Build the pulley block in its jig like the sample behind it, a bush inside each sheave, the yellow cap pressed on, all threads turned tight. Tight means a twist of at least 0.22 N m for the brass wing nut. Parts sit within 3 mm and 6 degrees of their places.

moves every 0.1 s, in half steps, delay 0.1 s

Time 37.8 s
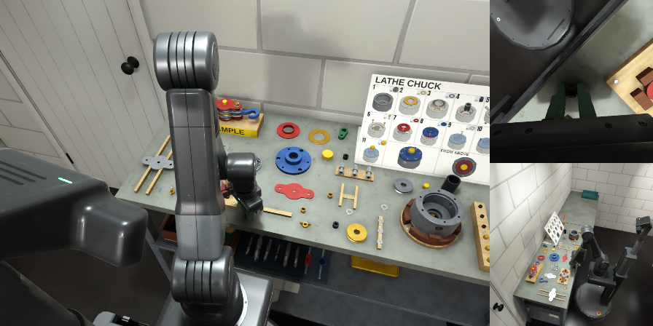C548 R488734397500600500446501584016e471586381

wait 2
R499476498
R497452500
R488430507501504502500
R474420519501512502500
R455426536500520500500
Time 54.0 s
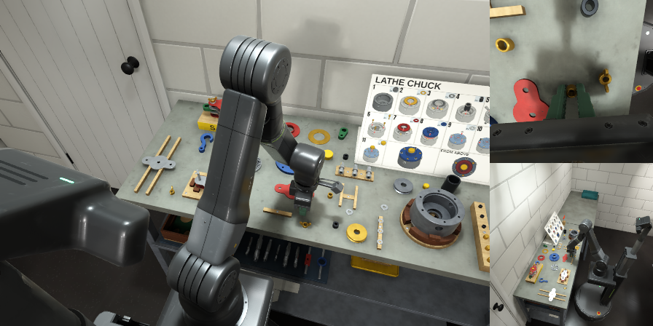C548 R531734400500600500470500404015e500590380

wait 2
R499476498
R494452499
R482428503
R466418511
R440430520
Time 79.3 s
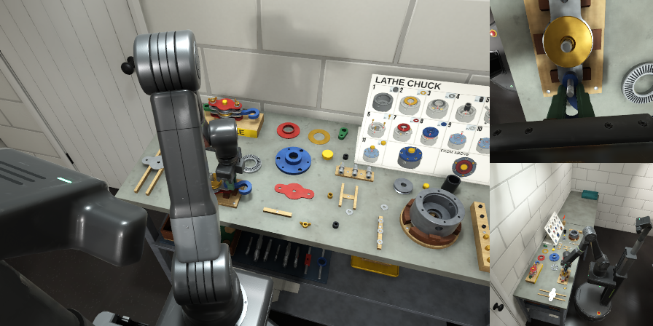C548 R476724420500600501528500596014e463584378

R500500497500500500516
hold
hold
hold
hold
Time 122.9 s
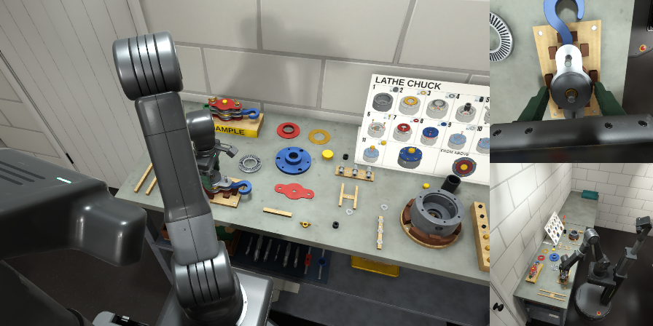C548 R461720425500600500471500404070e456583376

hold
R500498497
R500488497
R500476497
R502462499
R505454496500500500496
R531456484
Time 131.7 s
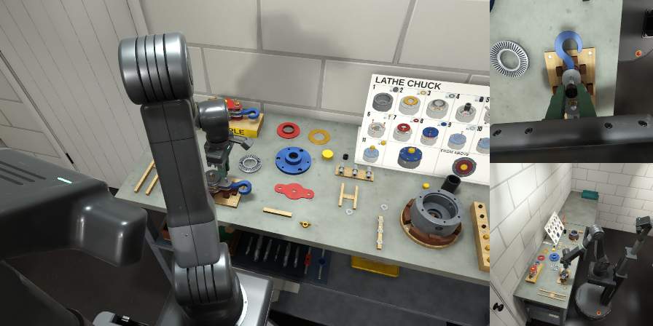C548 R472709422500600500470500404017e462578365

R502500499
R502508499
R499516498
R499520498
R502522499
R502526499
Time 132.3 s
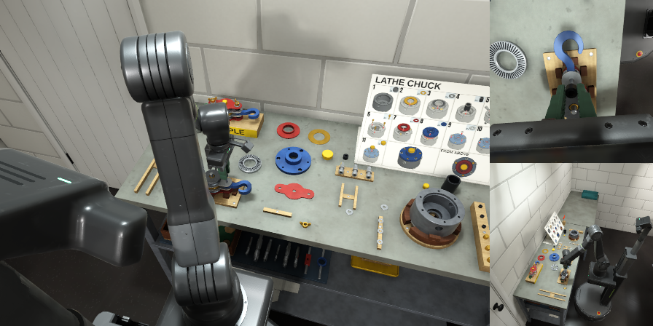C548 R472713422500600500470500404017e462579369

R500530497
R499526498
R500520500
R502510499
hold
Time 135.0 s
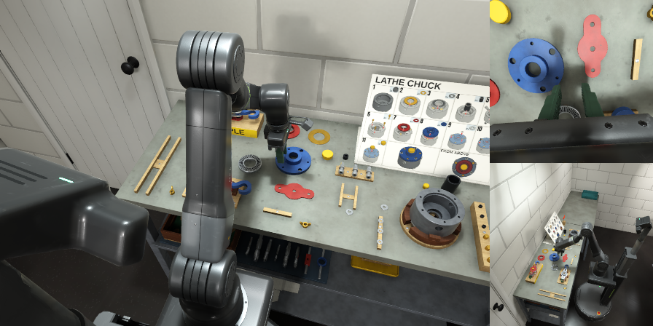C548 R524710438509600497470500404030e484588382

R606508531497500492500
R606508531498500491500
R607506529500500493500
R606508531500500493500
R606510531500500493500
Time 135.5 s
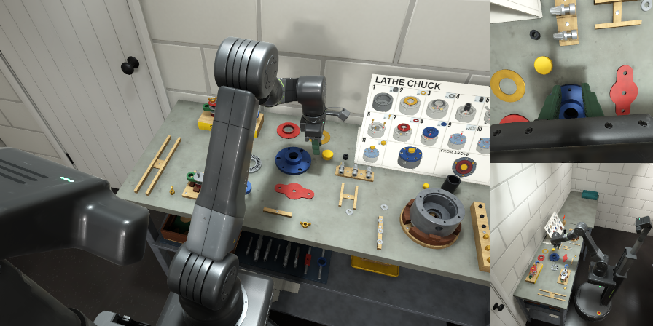C548 R556713448516599495470500405030e499599392

R599520528500500493503
R592534526500500493500
R573542520
R545538514499500496500
R522524506
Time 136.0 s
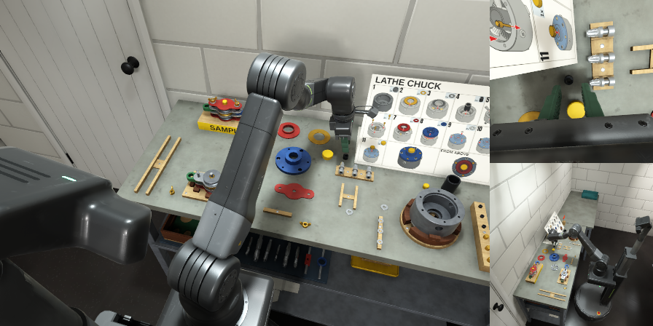C548 R575722453519598494470500405033e511613401

hold
hold
hold
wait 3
R499498498
hold
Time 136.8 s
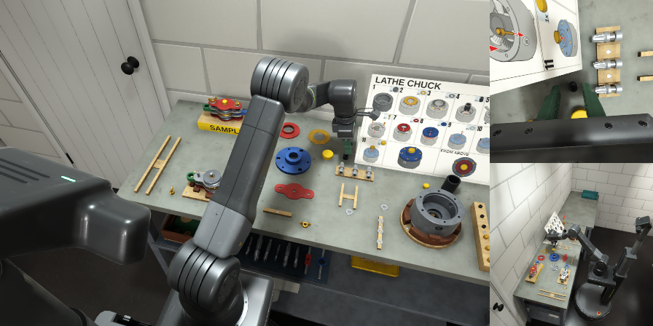C548 R576723454520598494470500405033e512614401

R497498500
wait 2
R498498497
hold
R499500498
R496512498
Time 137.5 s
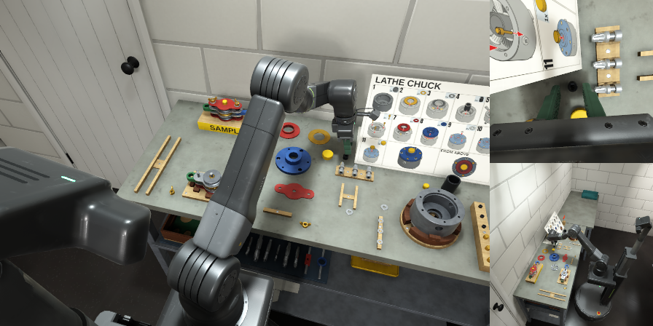C548 R576724454520598494470500405033e512614401

R493526498
R493536498
R496538498
R497528500
R497518500
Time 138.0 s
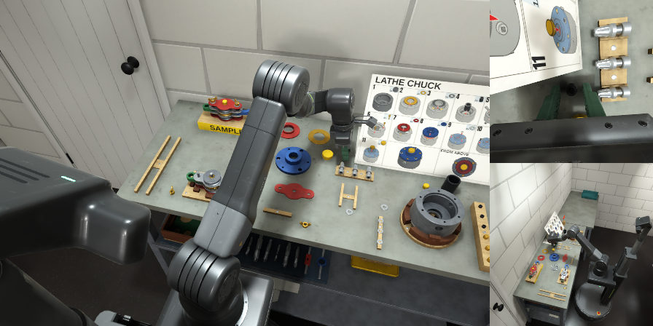C548 R575732454520598494470500405033e513618404

hold
R499500498
R499498498500500500476
hold
hold
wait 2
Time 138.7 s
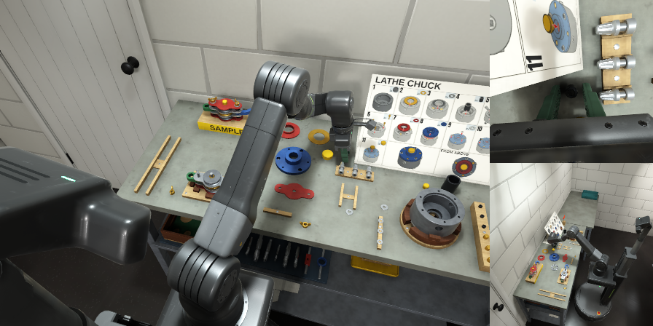C548 R575733454520598494470500405017e513619404

hold
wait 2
R499474498
R495448496
R478424494
R457416492
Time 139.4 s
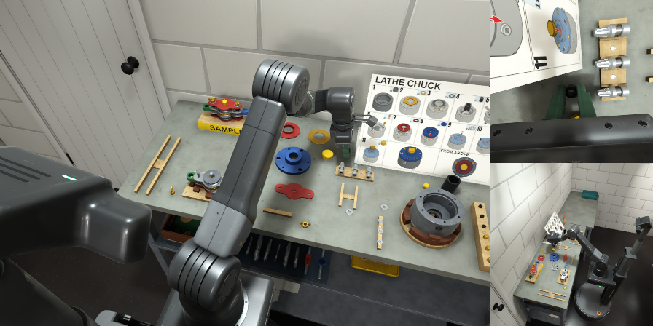C548 R573724453520598494470500405017e510613401

R430430487
R408456481
R394476479
R392486479
R392490479
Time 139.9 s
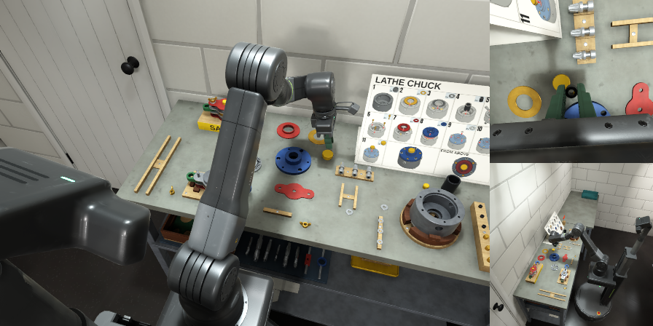C548 R549712448520598494470500405017e495598393

R392492479
R390492477
R392490479
R392490479
R392492479
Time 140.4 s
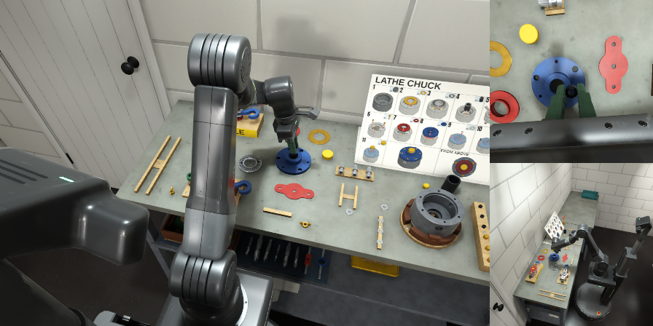C548 R519710443521598494470500405017e479589386

R393492478
R393492478
R393492478
R392492479
R392492479
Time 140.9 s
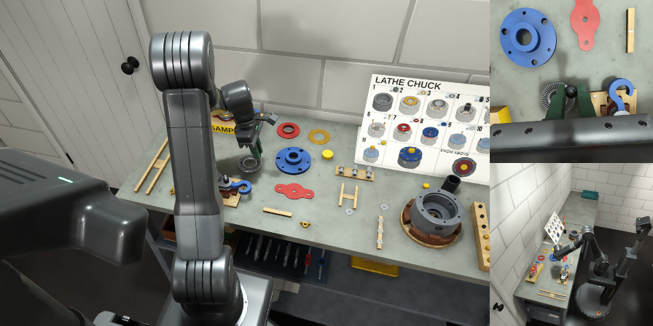C548 R493708437521598494470500405017e465584379

R393490478
R393492478
R394492479
R397498480
R404504479
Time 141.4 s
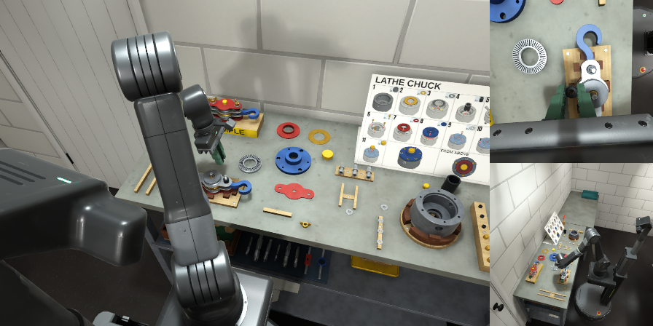C548 R461707431521598494470500405017e452582372

R426508485
R453506490
R478504494
hold
R502500499
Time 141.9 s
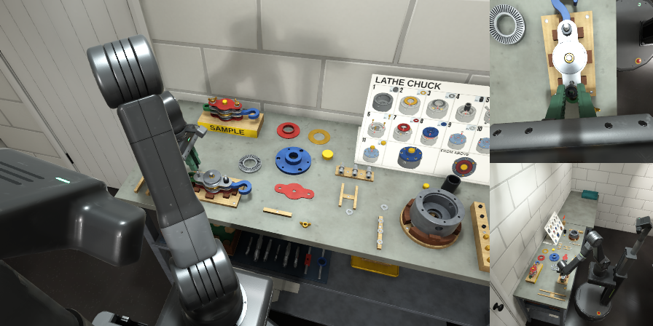C548 R449708429520598494470500405017e447582371

hold
hold
R502498499
hold
R504498499
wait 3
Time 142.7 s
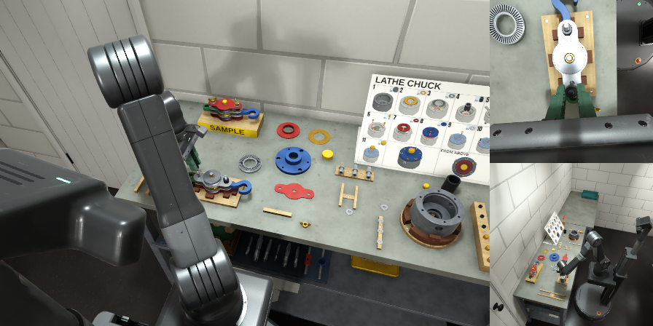C548 R449708429520598493470500405017e447582372

R502508496
R502518496
R500520497
R502520499
R502526499
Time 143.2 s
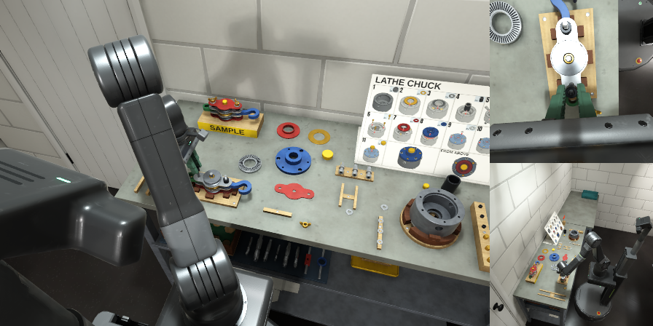C548 R449712429520598493470500405017e446584374

R502530499
R500526497
R500520497
R500510497
hold
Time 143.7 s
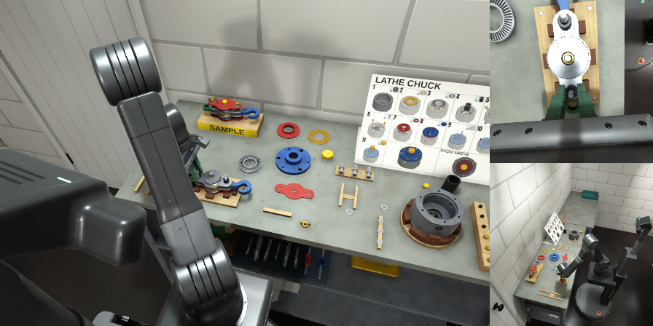C548 R449719429520598493470500405017e444587379

hold
R500500497501500502513
hold
hold
hold
R502500499
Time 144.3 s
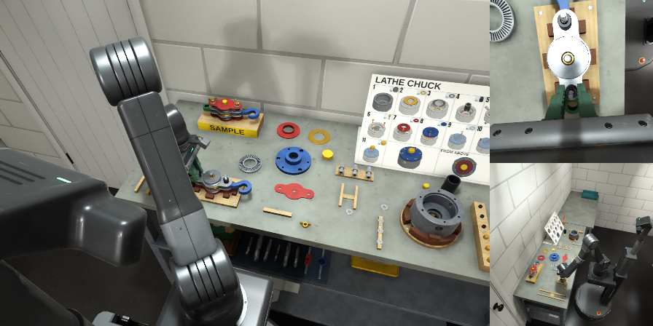C548 R449719429520598494470500405030e444587379

hold
R502492499
R502482499
R502470499
R500460497
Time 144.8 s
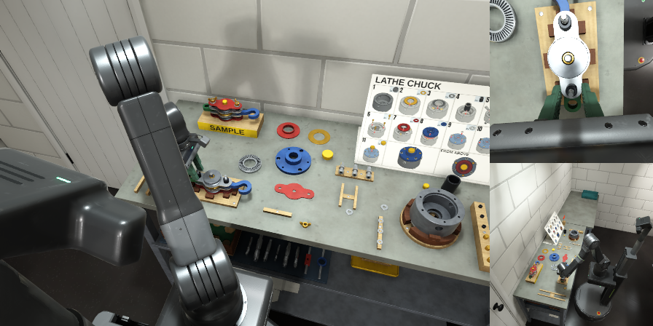C548 R449715429520598494470500405030e445585376

R519456496500500500515
R553458490501500504500
R582472489502502506533
R598492487502502506500
R602504486503500508530
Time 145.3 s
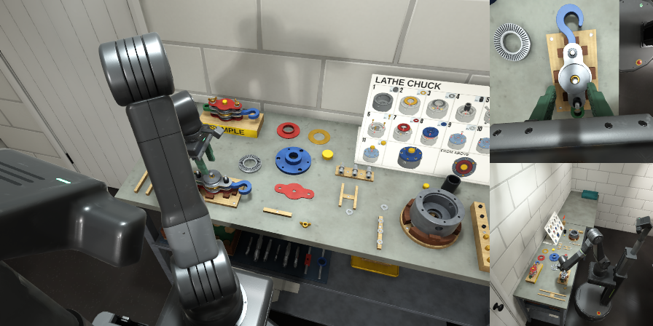C548 R465707427516599495469500405063e456580369

R606508485503500508500
R605508486502500506504
R604510485502500506500
R604512485502500506500
R604514485503502508500
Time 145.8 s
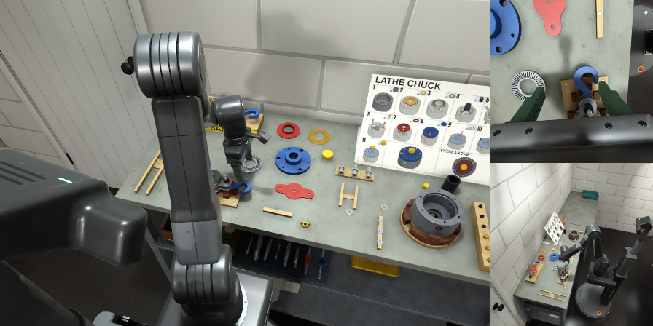C548 R496711423507600497469500405080e470580370

R603516487503502508500
R602518486504500505500
R596526488504500505500
R586540488502500506500
R568544491
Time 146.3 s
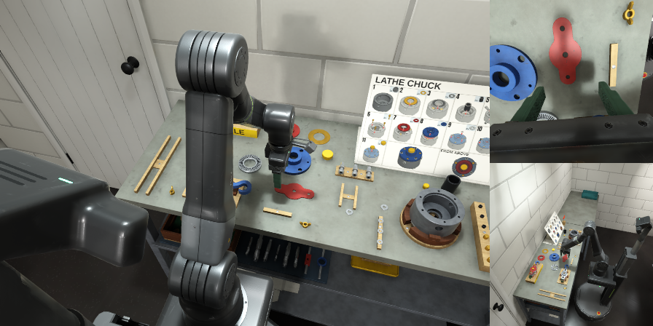C548 R520717420501600500469500405080e486585377

R545536494501500502500
R522522496
hold
R499500498
hold
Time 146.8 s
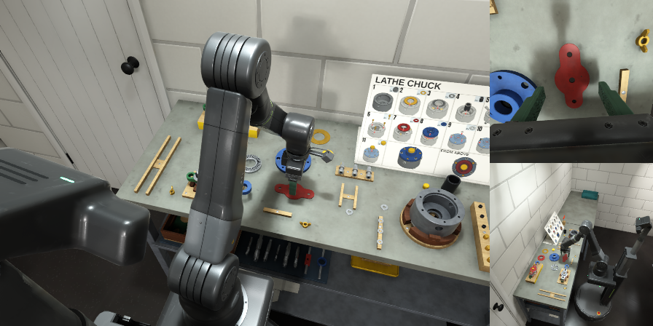C548 R527723420500600500469500405080e491588381

hold
hold
hold
R496498498
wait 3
R498516497
R496534498
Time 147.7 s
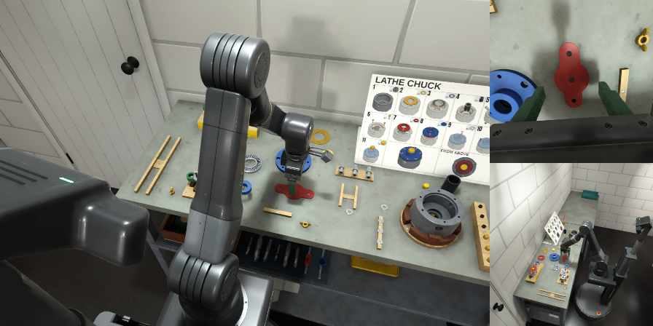C548 R527723420500600500469500405080e492589381

R497542500
R499542498
R499532498
R499520498
hold
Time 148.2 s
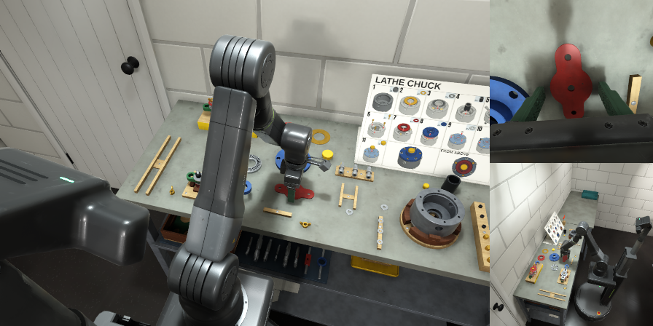C548 R526734420500600500469500405080e494594388

hold
hold
R499500498500500500476
hold
hold
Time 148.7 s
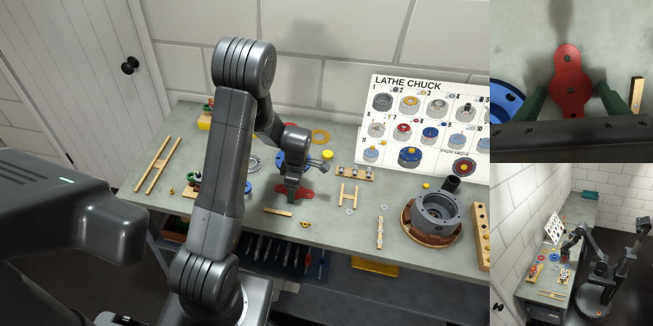C548 R526735420500600500469500405080e495594389

hold
hold
hold
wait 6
R499476498
R496448501
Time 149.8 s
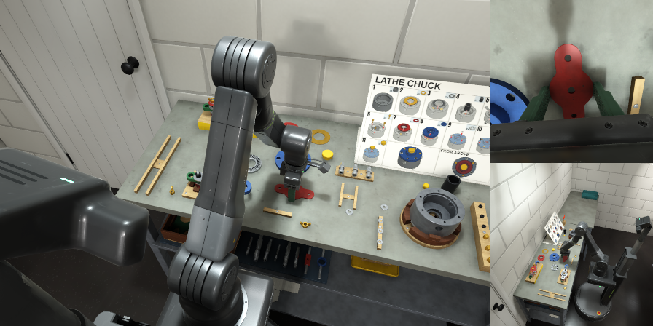C548 R526733420500600500469500405065e494593387

R483424500
R463412500500498500500
R435422504
R412442506
R399462509
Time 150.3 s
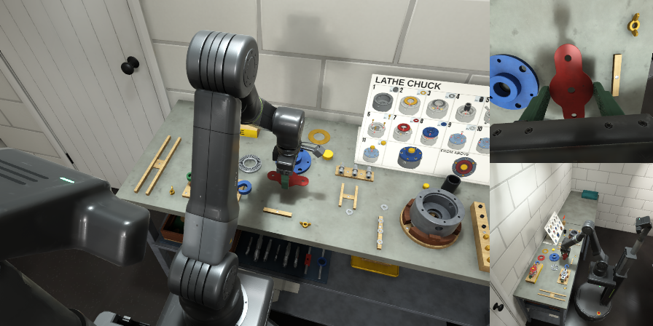C548 R516715421500600500470500405065e481582373

R394472509
R392480509
R392484509
R392490509
R392494509
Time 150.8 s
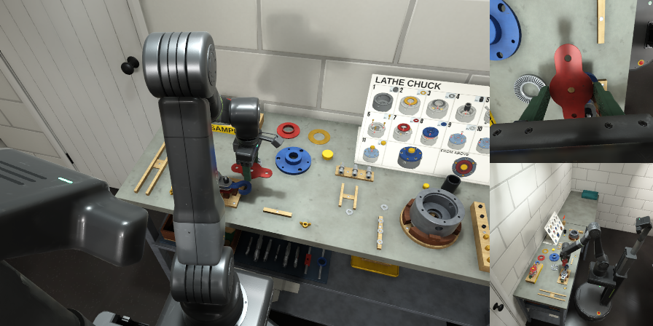C548 R487708423501600500470500405065e467578366

R394500509
R403504508
R425508507
R450508503
R476504501
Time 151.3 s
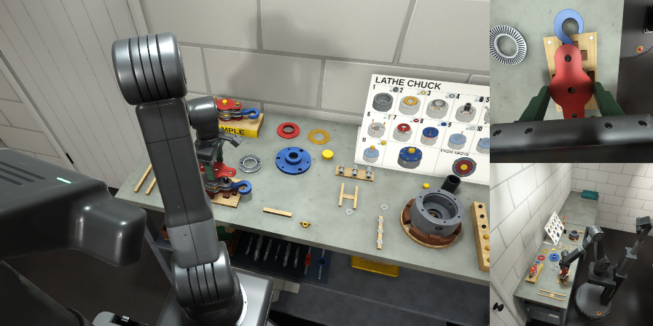C548 R462709425500600500470500405065e458579367

R493500500500498500500
hold
hold
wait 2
R503500498
hold
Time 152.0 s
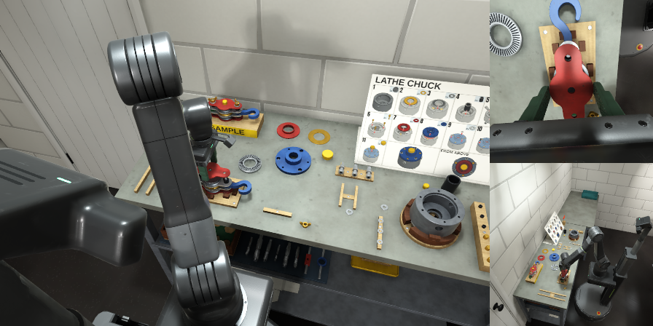C548 R460710425500600500470500404065e457579367

R503498498
hold
hold
hold
R500508500
R500516500500502500500
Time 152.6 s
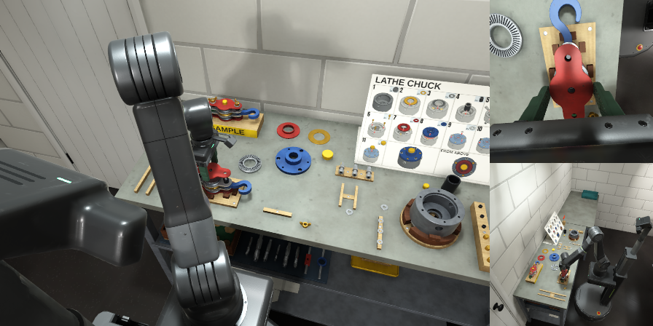C548 R461711425500600500470500404065e457579368

R502520499
R500518497
R500518497
R500516497
R502508499
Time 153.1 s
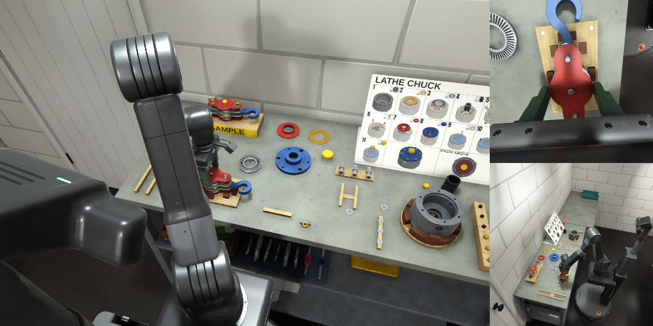C548 R460716425500600500470500405065e456582373

hold
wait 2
R500500497501500502513
hold
R500500497500500500500
hold
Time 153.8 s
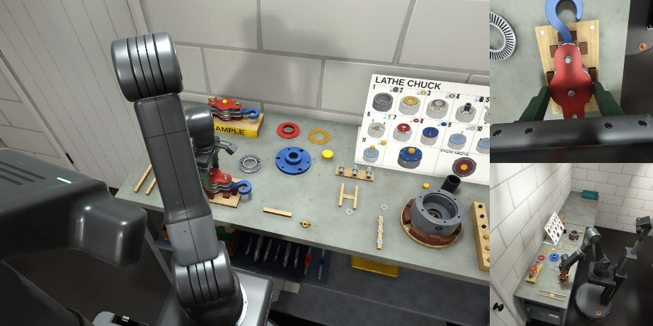C548 R461716425500600500470500405078e456582373

hold
hold
R502488499
R502468499
R518458497500502500497
R549458496500504500500
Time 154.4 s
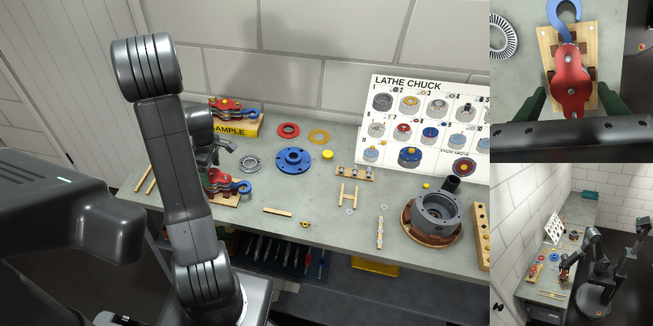C548 R461712425500600500470500405078e458579368

R579470495500506500500
R596488495500506500500
R602502493500508500492
R607506492499508498500
R607506492500508497497
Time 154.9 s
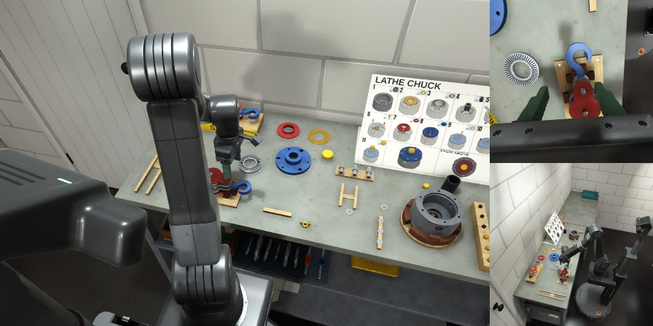C548 R487708424499600500463500407069e469579367

R607504492502508499500
R607504492500508500496
R607504492499508498500
R605504493500506497497
R605504493500506497500
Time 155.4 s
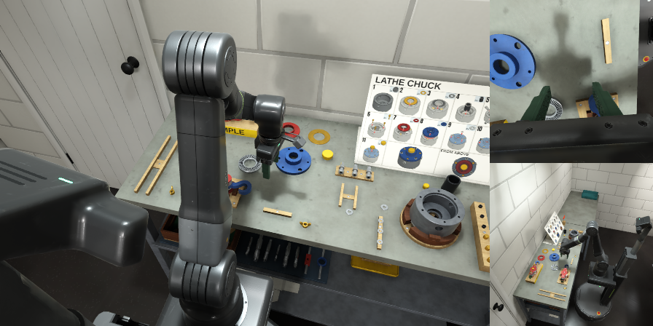C548 R516709423499600500457500410059e482581371

R605506493499508498496
R604506492499508498500
R604504492502508499497
R604502492502508499500
R604504492499508498497
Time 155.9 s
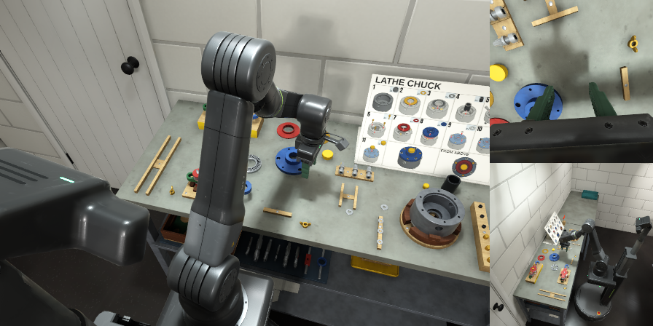C548 R546711421499600500450500413052e498587375

R605504493499508498500
R604504492500508500496
R602502493502508499500
R602502493500508497497
R602502493500508497500
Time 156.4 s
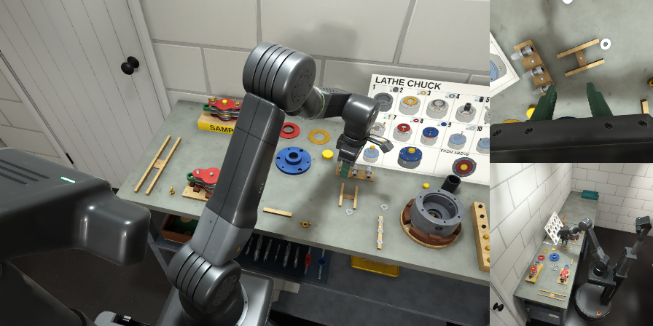C548 R575712420500600500444500417042e514596378

R602504493500508500496
R602504493500508500500
R602504493500508497497
R602502493500508497500
R601504491500508500497
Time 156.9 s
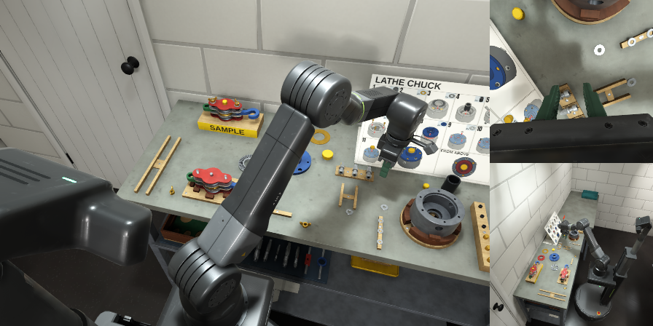C548 R604713419500600500437500422035e532611380

R601508491500508500500
R595518493502506499500
R586534495500506497500
R569540495500506497500
R543534498
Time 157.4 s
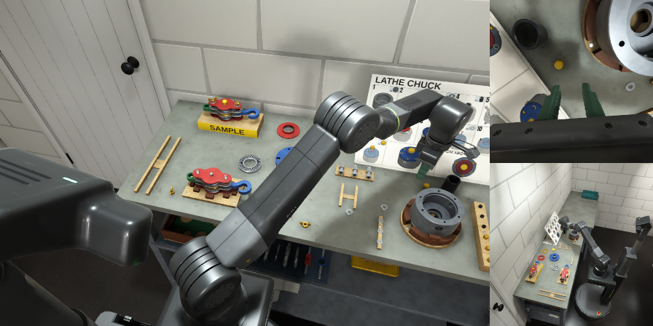C548 R629721418500600500433500426032e548633382

R520520497
R506508498
hold
hold
hold
hold
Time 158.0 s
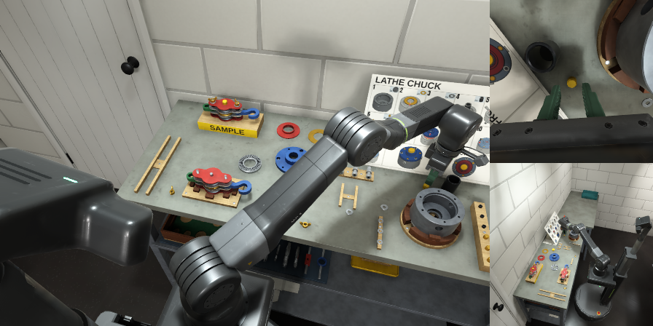C548 R632724417500600500432500426032e550637382

hold
R494496499
R493494500
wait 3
R497514500
R496530501
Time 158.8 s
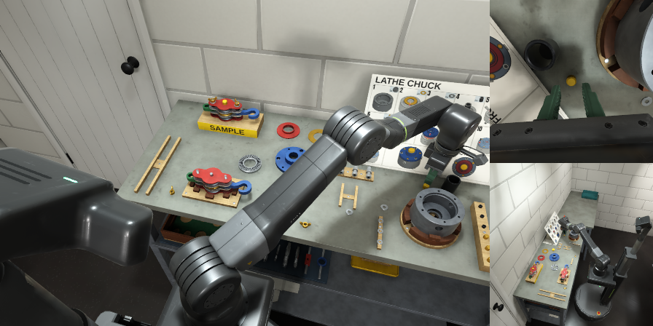C548 R631723418500600500432500426032e550637382

R496538501
R497536500
R499528498
R499516498
R496506498
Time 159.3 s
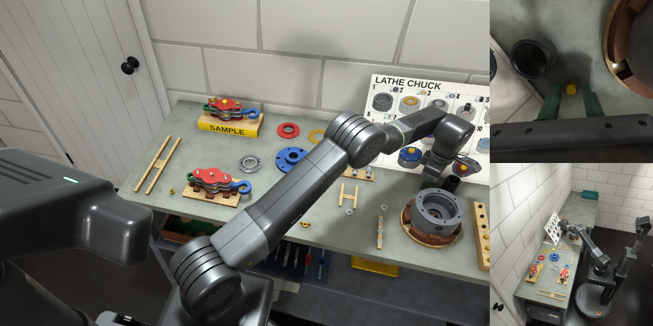C548 R631733418500600500432500426032e551641384

hold
hold
R499498498500500500477
hold
hold
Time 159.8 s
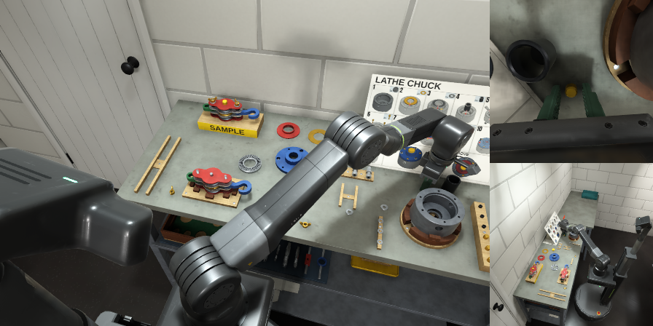C548 R631734418500600500432500426030e551641384

hold
hold
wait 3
R497474500
R494450499
R480426500
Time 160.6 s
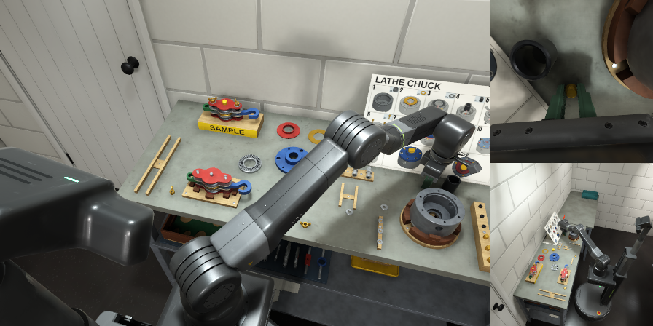C548 R631727418500600500432500426017e550639383

R460418500
R432428503
R410452503
R395474504
R392486503
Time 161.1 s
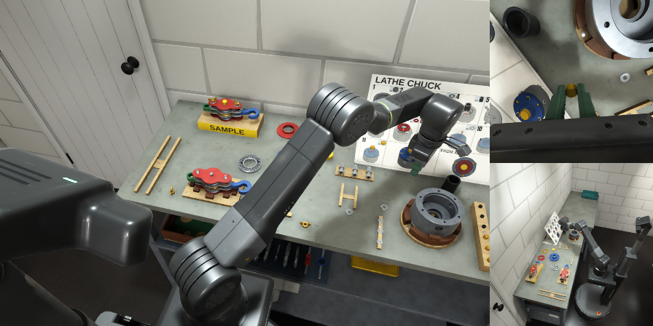C548 R612714419501600500432501426017e536615381

R392492506
R392492503
R392492503
R391492505
R392494506
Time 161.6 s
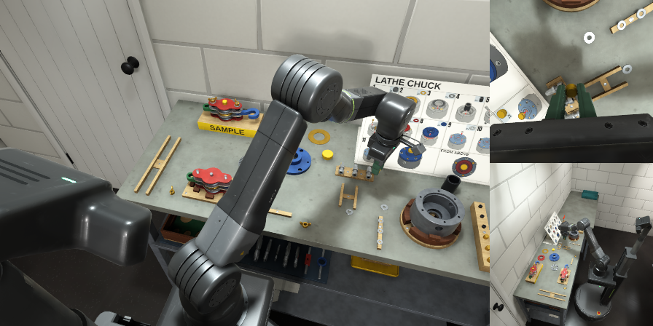C548 R583712420501600500432501426017e519599379

R394494505
R392492503
R391492505
R391492505
R392494506
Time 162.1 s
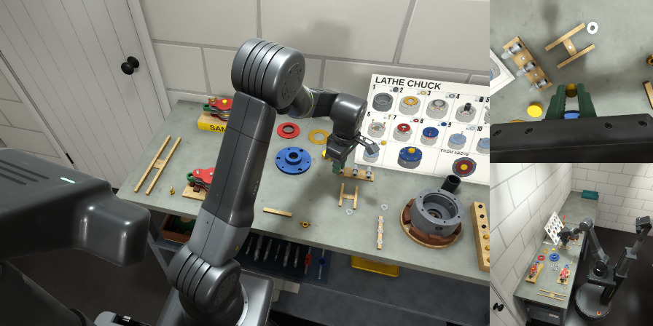C548 R550710421501600500432501426017e501589376

R394494505
R392492503
R392492503
R392494503
R394494505
